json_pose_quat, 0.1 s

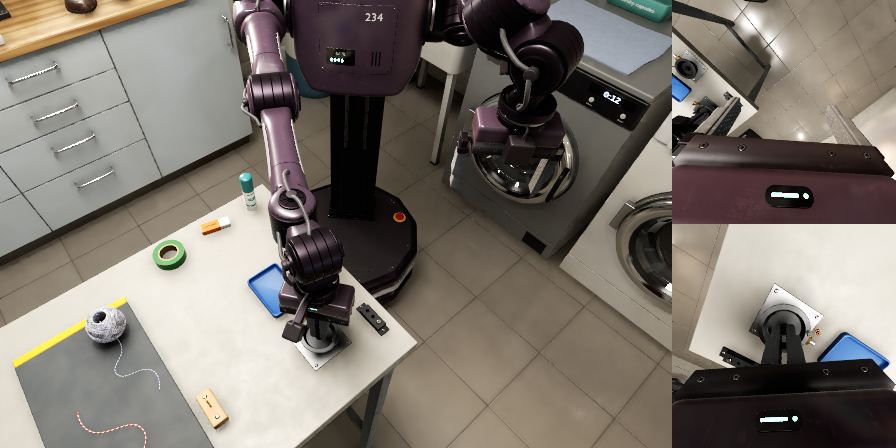R 713 -14 41, 6 2 -100, -14 -99 -3, 6. L 546 242 262, 0 0 -100, 0 100 0, 110. Camera 1044 45 763, -61 -6 -79, -10 99 0
{"right": {"position": [0.713, -0.014, 0.041], "rotation": [0.011, -0.997, 0.070, -0.030], "gripper": 0.006}, "left": {"position": [0.546, 0.242, 0.262], "rotation": [0.001, 0.000, -1.000, 0.000], "gripper": 0.110}}

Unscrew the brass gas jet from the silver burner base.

{"right": {"position": [0.713, -0.013, 0.041], "rotation": [0.010, -0.997, 0.070, -0.032], "gripper": 0.021}, "left": {"position": [0.546, 0.242, 0.261]}}
